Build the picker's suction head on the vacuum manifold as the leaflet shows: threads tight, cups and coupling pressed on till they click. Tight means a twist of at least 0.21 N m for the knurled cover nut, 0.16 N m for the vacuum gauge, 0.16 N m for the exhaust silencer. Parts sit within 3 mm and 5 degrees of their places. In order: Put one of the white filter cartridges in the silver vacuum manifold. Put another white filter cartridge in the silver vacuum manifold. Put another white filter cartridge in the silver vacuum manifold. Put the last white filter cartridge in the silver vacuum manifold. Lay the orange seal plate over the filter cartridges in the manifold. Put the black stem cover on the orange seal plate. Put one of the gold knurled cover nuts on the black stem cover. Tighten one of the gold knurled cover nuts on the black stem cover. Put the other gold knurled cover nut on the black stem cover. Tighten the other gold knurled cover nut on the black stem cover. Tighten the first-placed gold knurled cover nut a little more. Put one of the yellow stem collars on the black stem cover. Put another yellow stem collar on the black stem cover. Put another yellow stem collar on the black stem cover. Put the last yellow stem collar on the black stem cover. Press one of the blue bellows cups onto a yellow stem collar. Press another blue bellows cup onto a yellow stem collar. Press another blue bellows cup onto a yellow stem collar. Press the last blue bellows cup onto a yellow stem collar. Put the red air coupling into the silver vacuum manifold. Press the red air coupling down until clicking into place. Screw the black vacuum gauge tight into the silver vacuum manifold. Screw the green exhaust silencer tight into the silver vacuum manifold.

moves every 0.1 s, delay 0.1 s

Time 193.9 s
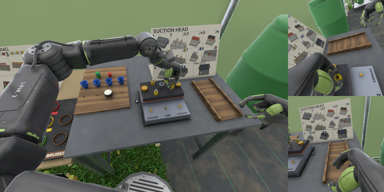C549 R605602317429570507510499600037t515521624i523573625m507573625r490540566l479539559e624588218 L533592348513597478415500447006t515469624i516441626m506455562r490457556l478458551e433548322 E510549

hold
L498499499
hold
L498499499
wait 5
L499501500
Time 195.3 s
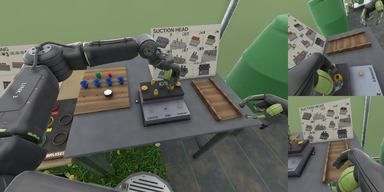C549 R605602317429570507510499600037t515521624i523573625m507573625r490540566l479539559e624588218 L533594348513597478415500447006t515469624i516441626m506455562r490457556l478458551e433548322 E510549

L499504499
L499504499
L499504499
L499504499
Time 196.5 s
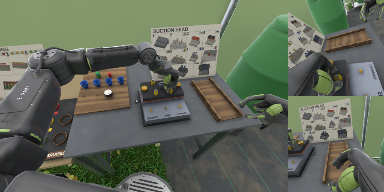C549 R605602317429570507510499600037t515521624i523573625m507573625r490540566l479539559e624588218 L533600348513597478415500447006t516469624i516441626m506455562r490457556l478458551e432552322 E510549

hold
Lt501492498i501508498
Lt499500500i500501500
Lt500502500i500498500
Lt500504500i500496500
Lt500506500i499492499m500500502r500501502l500501501
Lm500503504r500503503l501503503
Lt500501500m500501505r500502506l501502505
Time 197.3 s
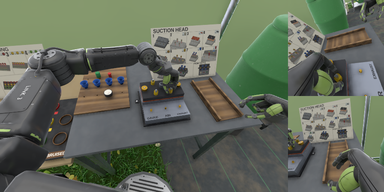C549 R605602317429570507510499600037t515521624i523573625m507573625r490540566l479539559e624588218 L533600348513597478415500447013t515473624i515436626m506455563r490458556l478459551e432552322 E510549

Li500499500m500501508r500501504
L499493500t500498500l500500502
L498483500i500501500m500500505r500500502l500500503
L491475503501500500500t500511500i500489500r500501503
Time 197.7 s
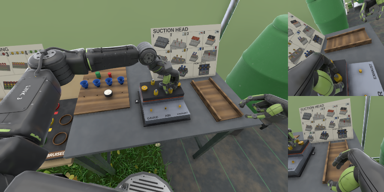C549 R605602317429570507510499600037t515521624i523573625m507573625r490540566l479539559e624588218 L533600348513597478415500447015t515474624i515432625m506457571r490460562l479461556e433552322 E510549

L478473510502499501500m500500502r500500502l500500503e487486497
L466479516502498502500r500500502e478487494
L458488520503498502500e475493493
L455496522504498503500r500500502l501500501e474500492
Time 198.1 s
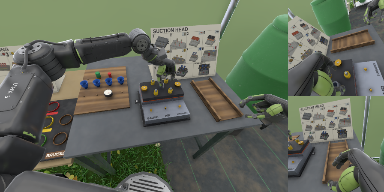C549 R605602317429570507510499600037t515521624i523573625m507573625r490540566l479539559e624588218 L525590353512597481416500446030t515484624i515421625m506457574r490460564l478461559e426546321 E510549

L455501523504498503500e475501491
L455505522504497504500
L455507522505497504500
L455508522505497504500
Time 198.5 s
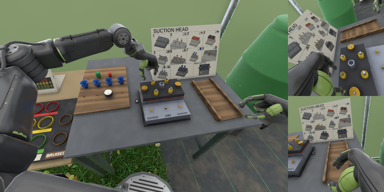C549 R605602317429570507510499600037t515521624i523573625m507573625r490540566l479539559e625588218 L505590363508599487418499442031t515485624i515421625m506457574r490460566l479461560e415546317 E510549

L456511522505497503500
L456512522505497503500e482503490
L456513521505497503500
L458514520504498503500
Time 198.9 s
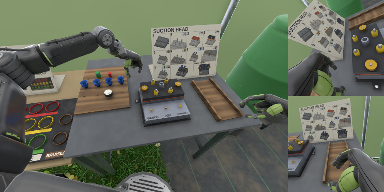C549 R606602317429570507510499600037t515521624i523573625m507573625r490540566l479539559e625588218 L486595373504600495421500439032t515485624i515421625m506457574r490460566l479461560e407549312 E510549

L462515518503498503500
L469515515
L478515511502499501500
L488510506
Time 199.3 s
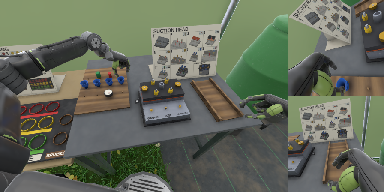C549 R606602317429570507510499600037t515521624i523573625m507573625r490540566l479539559e625588218 L470602382500600499423500436032t515485624i515421625m506457574r490460566l479461560e402553310 E510549

L495504501
L499499499
hold
hold
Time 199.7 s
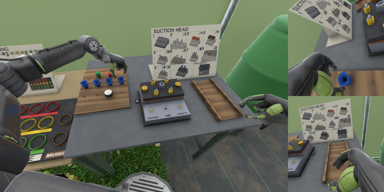C549 R606602317429570507510499600037t515521624i523573625m507573625r490540566l479539559e625588218 L467605384500600501423500436032t515485624i515421625m506457574r490460566l479461560e401554309 E510549

hold
hold
L500499499
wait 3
L500510499
L500520499
L500522499
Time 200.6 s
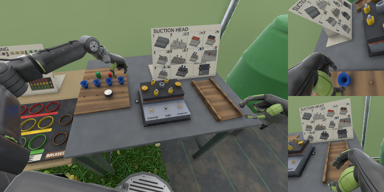C549 R606602317429570507510499600037t515521624i523573625m507573625r490540566l479539559e625588218 L467606384500600501423500436032t515485624i515421625m506457574r490460566l479461560e401555309 E510549

L499516499
L499512499e501502500
L499509499
hold
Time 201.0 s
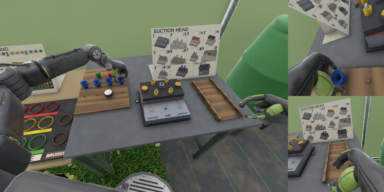C549 R606603317429570507510499600037t515521624i523573625m507573625r490540566l479539559e625589218 L467615384500600501423500436032t515485624i515421625m506457574r490460566l479461560e402558309 E510549

L499501499
hold
Lt500495500i500505500
hold
Lt500495500i500505500
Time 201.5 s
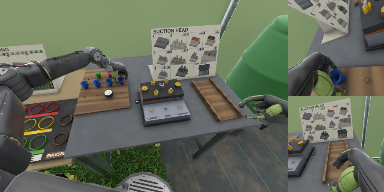C549 R606603317429570507510499600037t515521624i523573625m507573625r490540566l479539559e625589218 L467617384500600501423500436030t515484624i515422625m506457574r490460566l479461560e402559309 E510549

Lt499496500i500505500
Lt499496500i500505500
Lt500496500i500505500
Lt500496500i500505500
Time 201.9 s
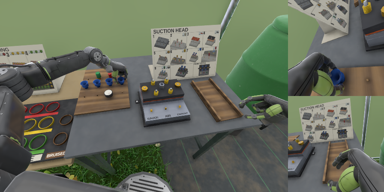C549 R606603317429570507510499600037t515521624i523573625m507573625r490540566l479539559e625589218 L467617384500600501423500436021t515479624i515428625m506457574r490460566l479461560e402559309 E510549

Lt500496500i500505500
Lt500498499i500502499
Lt501494498i501506498m500499499r500499498l500500499
Lt501490497i502510497m500500497r500500497l500500497
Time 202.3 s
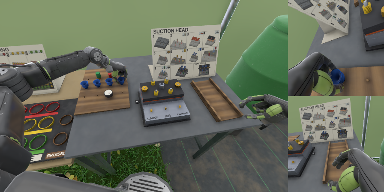C549 R606603317429570507510499600037t515521624i523573625m507573625r490540566l479539559e625589218 L467616384500600501423500436017t515476625i515431626m506457574r490460566l479461560e402559309 E510549

Lt501489498i502511498r500500497
L500494499m500500497r500500497l501500497
L500486499m500500497r500500497
L505476497m500500497r500500497l501499498
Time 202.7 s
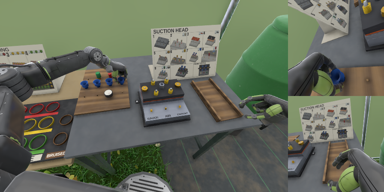C549 R606603317429570507510499600037t515521624i523573625m507573625r490540566l479539559e625589218 L467616383500600501423500436014t515474624i516433625m507457571r490460563l479461557e402558309 E510549

L514470492m500500497r500500497l500500498
L524466488t500490498i500511497m500500497l500500498
L531466485m500500497r500499497l500500498
Re501500501 L535468483e512482508
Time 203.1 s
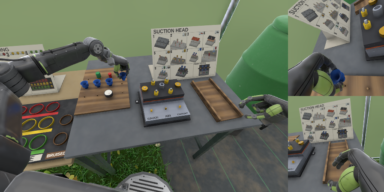C549 R606603317429570507510499600037t515521624i523573625m507573625r490540566l479539559e625589218 L473604381500600501423501436013t515473624i516434625m507457567r490460559l479461554e403554310 E510549

L537471482m500499497l500499498e514481508
L538474481e517485509
L540476481r499499499l500499499e521484510
L541479480
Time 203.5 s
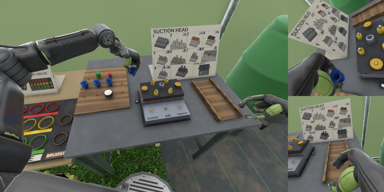C549 R606603317429570507510499600037t515521624i523573625m507573625r490540566l479539559e625588218 L489591373500600501423500436013t515473624i515434625m507456563r491459557l479460552e408546313 E510549

L541482480
L537489481i502510498m500499500r500499499l500499499
L530499485
L519507490
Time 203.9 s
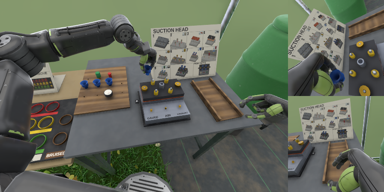C549 R606602317429570507510499600037t515521624i523573625m507573625r490540566l479539559e625588218 L507584365500600501423500436013t515473624i515435625m507455563r490458556l478459551e418540318 E510549

L507512495
L501510498
L499504499
hold
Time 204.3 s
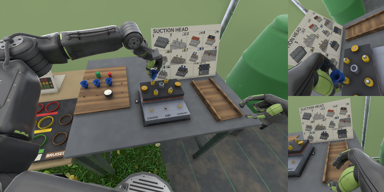C549 R605602317429570507510499600037t515521624i523573625m507573625r490540566l479539559e625588218 L513588362500600500423500436013t515473624i516435625m507455563r490458556l478458551e422542319 E510549

hold
hold
L499500501
L499501502
L499503500
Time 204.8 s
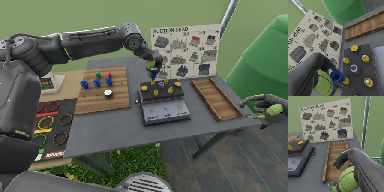C549 R605602317429570507510499600037t515521624i523573625m507573625r490540566l479539559e625588218 L513588363500600501423500436013t515473624i516435625m507455563r490458556l478458551e422542319 E510549

L499504499
L498504499
L498503499
L499504499
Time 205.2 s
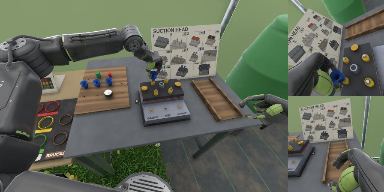C549 R605602317429570507510499600037t515521624i523573625m507573625r490540566l479539559e625588218 L513590363500600501423500436013t515473624i516435625m507455563r490458556l478458551e422543319 E510549

L499506499
L498507499e500500500
L498499500500500500500e500500500
hold
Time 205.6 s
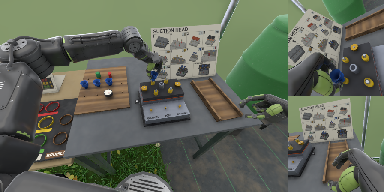C549 R605602317429570507510499600037t515521624i523573625m507573625r490540566l479539559e625588218 L513591363500600501423501436013t515472624i516435625m507455563r490458556l478458551e422543319 E510549

hold
Lt502490498r500499500
hold
L499498499
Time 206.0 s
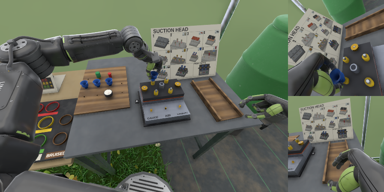C549 R605602317429570507510499600037t515521624i523573625m507573625r490540566l479539559e625588218 L513591363500600501423500436015t515474624i516434625m507455563r490457556l478458551e422544319 E510549

hold
L498499498
L498500498500500499500
L499502499
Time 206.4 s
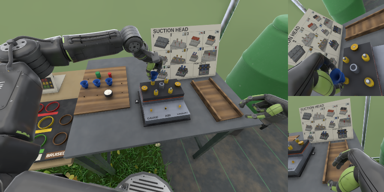C549 R605602317429570507510499600037t515521624i523573625m507573625r490540566l479539559e625588218 L513591363500600501423501436016t516475625i516433626m507455563r490457556l478458551e422543319 E510549

L499504499
L499504499
L499504499
hold
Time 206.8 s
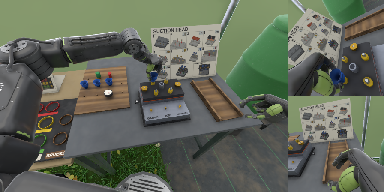C549 R605602317429570507510499600037t515521624i523573625m507573625r490540566l479539559e625588218 L513592363501600501423501436016t516475625i516433626m507455563r490457556l478458551e421545319 E510549

hold
Lt502483495i502515495l500500501
Lt503470490i504527490m500501501r500501501
Lt504461483i506535483r500500501
L499503499i506535483
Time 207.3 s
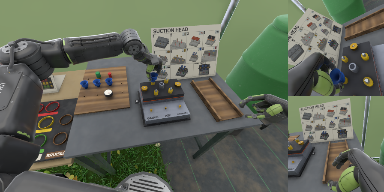C549 R606602317429570507510499600037t515521624i523573625m507573625r490540566l479539559e625588218 L513593363501600501423501436016t516475624i515434625m507455563r490457556l478458551e422545319 E510549

L499505499t505461483i507536482m500499499r500499499
L499506499
L499508499i506536483l501500499
L499510499
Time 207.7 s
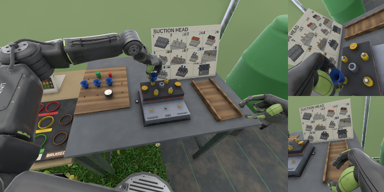C549 R606602317429570507510499600037t515521624i523573625m507573625r490540566l479539559e625588218 L513593363501600502423502436015t515475624i515434625m507455563r490457556l478458552e422545320 E510549

L499511499
L499513499
L499515499
L499516499
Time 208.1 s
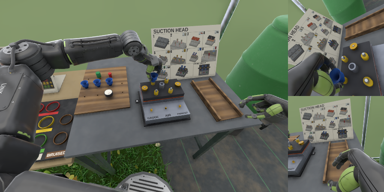C549 R606602317429570508510499600037t515521624i523573625m507573625r490540566l479539559e625588218 L513593364502600502423503436015t516475624i516434625m507455563r490457556l478458551e422546320 E510549

L499518499
L499520499
L499521499
L500500502500500500500
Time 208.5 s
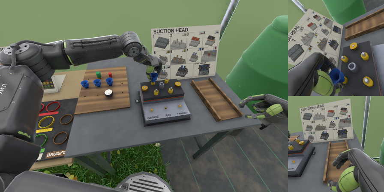C549 R606602318429570508510499600037t515521624i523573625m507573625r490540566l479539559e625588219 L513594364502600503423503436015t515475624i516435625m507455563r490457556l478458551e422546320 E510549

hold
hold
hold
hold
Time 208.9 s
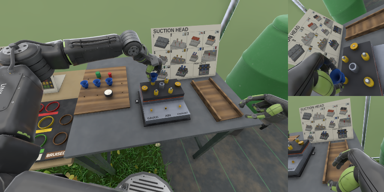C549 R606602317429570507510499600037t515521624i523573625m507573625r490540566l479539559e625588218 L513593363502600503423503436016t516476624i516436625m507455563r490457556l478458551e421546319 E510549

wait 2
L500501500t502468489i504527489
Lt500489498i501510498
Lt500501500i501499500
Lt501503500i501497500
Lt501504499i501495500
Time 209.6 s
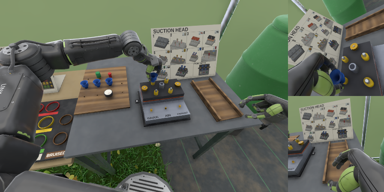C549 R606602317429570507510499600037t515521624i523573625m507573625r490540566l479539559e625588218 L513593363502600503423503436018t516478625i516435625m507455563r490457556l478458551e421546319 E510549

L499500500t500509499i500486500m500501505r500502503l500502504
Li499490500m500502507r500501503l500501503
Lt499504500m500502507r500502506l500502505
L499496499t499499500i499499500m499500506r500501504
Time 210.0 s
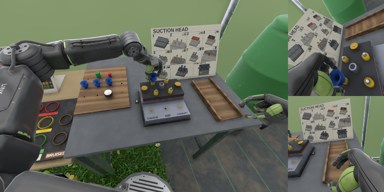C549 R605602317429570507510499600037t515521624i523573625m507573625r490540566l479539559e625588218 L513594363502600502423503436032t516486624i516423625m507456567r490458558l478460553e421546319 E510549

L499487499l500500502
L496479500t500499501i500498501m500500503r500500502l501500502
L481480504
L465487508i500499500r500500502l500500502
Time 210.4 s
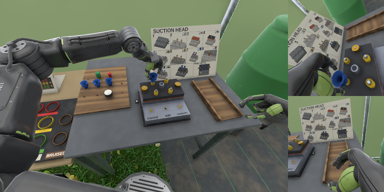C549 R605602317429570507510499600037t515521624i523573625m507573625r490540566l479539559e625588217 L513589363502600503423503436032t515486624i515422625m506456573r490459563l478460557e421544319 E510549

L455497511r500500502l500500502e472501488
L451508512499500500500e472505487
L451513512r500501501e474509487
L453515512r500501501
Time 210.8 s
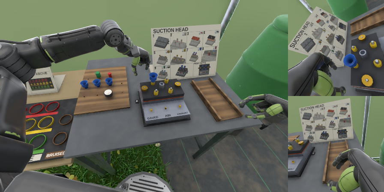C549 R605602317429570507510499600037t515521624i523573625m507573625r490540566l479539559e625588218 L495588368502600502423503436032t515486625i515421625m506457574r490459565l479461559e409545314 E510549

L453517512500500501500
L453517512
L453517512
L454518512
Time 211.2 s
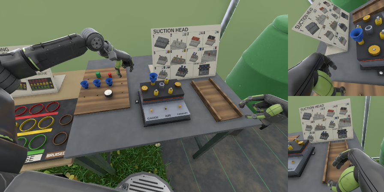C549 R606603317429570507510499600037t515521624i523573625m507573625r490540566l479539559e625588218 L474595374501600502423502436032t515486625i515421625m506457574r490460566l479461559e399550307 E510549

L456519511
L461517510e491506492
L469513508e493503493
L477508506
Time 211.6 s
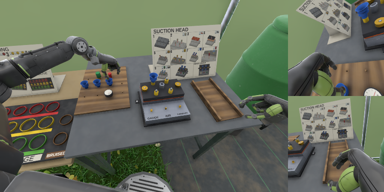C549 R606603317429570507510499600037t515521624i523573625m507573625r490540566l479539559e625588218 L456604379501600502423502436032t515486625i515421625m506457574r490460566l479461559e393554302 E510549

L488504502
hold
hold
hold
L500508499499500501500
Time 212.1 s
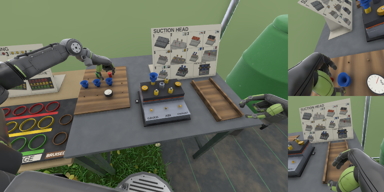C549 R606602317429570507510499600037t515521624i523573625m507573625r490540566l479539559e625588218 L450606381501600502423502436032t515486625i515421625m506457574r490460566l479461559e392555301 E510549

L501517498
L500519498
L500515499499501501500
L500511499
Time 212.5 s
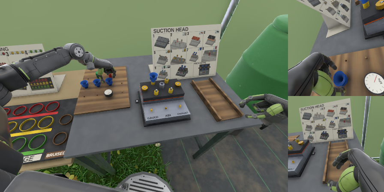C549 R606602317429570507510499600037t515521624i523573625m507573625r490540566l479539559e625588218 L450612381500600501423501436032t515486625i515421625m506457574r490460566l479461559e392557301 E510549

L500508499
L499504499
hold
hold
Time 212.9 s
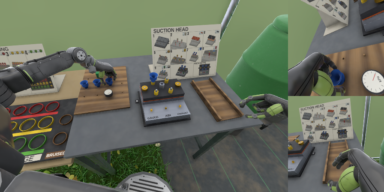C549 R606602317429570507510499600037t515521624i523573625m507573625r490540566l479539559e625588218 L450616381499600500423499437032t515486625i515421625m506457574r490460566l479461559e393559302 E510549

Lt500495500i500505500
hold
Lt500495500i500505500
Lt500495500i500505500
Lt500495500i500505500
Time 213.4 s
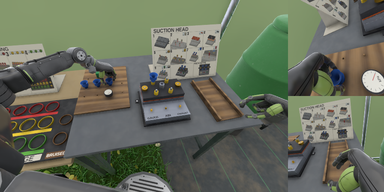C549 R606602317429570507510499600037t515521624i523573625m507573625r490540566l479539559e625588218 L450616381500600500423500437025t515481625i515425625m506457574r490460566l479461559e393559302 E510549

Lt500495500i500505500
Lt500495500i500505500
Lt500495500i500505500
Lt500497499i501503499
